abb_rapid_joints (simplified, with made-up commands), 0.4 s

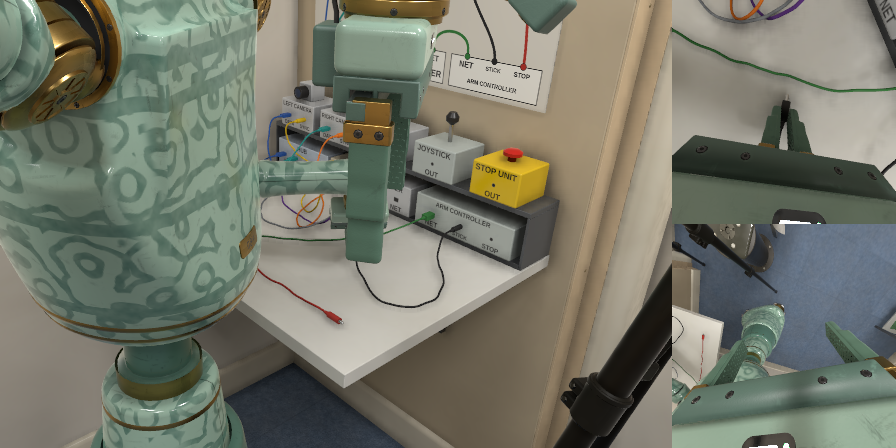R joints 141 64 -118 122 153 -115 92, 349 -297 451, 0 0 -100, 0 -100 0, 110. L joints -17 10 15 113 27 -121 137, 212 454 37, -15 46 -87, 95 31 0, 11. Torso joints 440. Base. Camera 393 -671 611, -17 89 -43, 98 21 4
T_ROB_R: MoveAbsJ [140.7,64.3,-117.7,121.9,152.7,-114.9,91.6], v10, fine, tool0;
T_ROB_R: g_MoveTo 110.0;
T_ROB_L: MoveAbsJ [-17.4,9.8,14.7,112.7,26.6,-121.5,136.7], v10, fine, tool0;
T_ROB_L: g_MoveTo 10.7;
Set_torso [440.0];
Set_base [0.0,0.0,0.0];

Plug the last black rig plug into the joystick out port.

T_ROB_R: MoveAbsJ [140.6,64.3,-117.7,121.9,152.5,-114.8,91.6], v10, fine, tool0;
T_ROB_L: MoveAbsJ [-12.2,10.6,21.0,123.4,39.6,-136.7,124.3], v300, fine, tool0;
T_ROB_L: g_MoveTo 0.0;
